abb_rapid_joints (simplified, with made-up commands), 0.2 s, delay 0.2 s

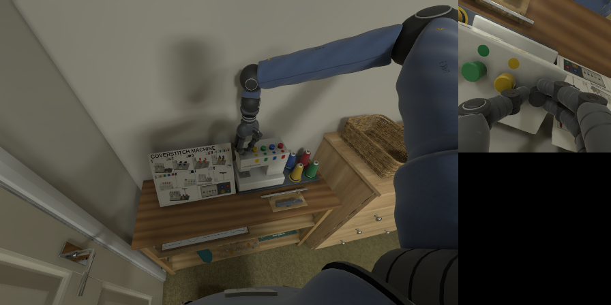R joints 107 41 -118 110 -70 6 49, 719 -239 272, 0 0 -100, -32 95 0, 13, tips 0 -18 176, 15 13 177, -15 22 178. Torso joints 819. Base. Camera 137 -25 876, 68 -15 -71, -22 -98 0
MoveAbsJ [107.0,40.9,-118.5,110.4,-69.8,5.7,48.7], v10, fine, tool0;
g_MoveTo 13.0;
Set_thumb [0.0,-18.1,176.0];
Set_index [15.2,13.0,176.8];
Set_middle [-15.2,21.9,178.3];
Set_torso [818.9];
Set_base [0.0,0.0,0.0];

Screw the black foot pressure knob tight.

MoveAbsJ [107.0,40.8,-118.5,110.3,-69.8,5.7,49.0], v10, fine, tool0;
g_MoveTo 20.4;
Set_thumb [0.0,-22.2,176.4];
Set_index [15.2,17.1,177.1];
Set_middle [-15.2,26.5,178.8];
Set_base [-0.1,0.0,0.0];
